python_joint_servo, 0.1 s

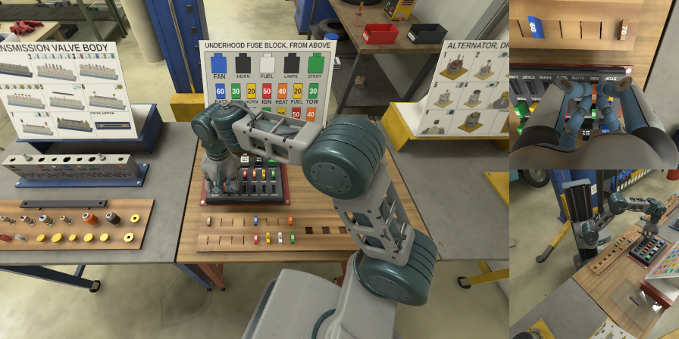R joints -1 -82 35 79 0 66 8, 278 460 79, 0 1 -100, 25 97 1, 12, tips 0 -15 156, 16 0 156, 0 15 156, -16 0 156. Torso joints 574. Base. Head 29 54. Camera 4 199 676, 51 28 -81, 48 -88 0
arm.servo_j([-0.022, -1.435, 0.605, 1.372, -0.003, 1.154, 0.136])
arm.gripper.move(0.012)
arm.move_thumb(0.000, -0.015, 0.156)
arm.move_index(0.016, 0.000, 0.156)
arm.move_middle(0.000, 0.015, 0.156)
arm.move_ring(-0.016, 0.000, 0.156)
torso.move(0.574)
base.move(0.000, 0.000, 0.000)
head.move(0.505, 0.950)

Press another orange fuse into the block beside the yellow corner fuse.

arm.servo_j([-0.019, -1.439, 0.625, 1.385, -0.004, 1.123, 0.138])
arm.gripper.move(0.000)
arm.move_thumb(0.000, -0.004, 0.150)
arm.move_index(-0.001, 0.000, 0.146)
arm.move_middle(0.000, -0.003, 0.145)
arm.move_ring(0.002, 0.000, 0.146)
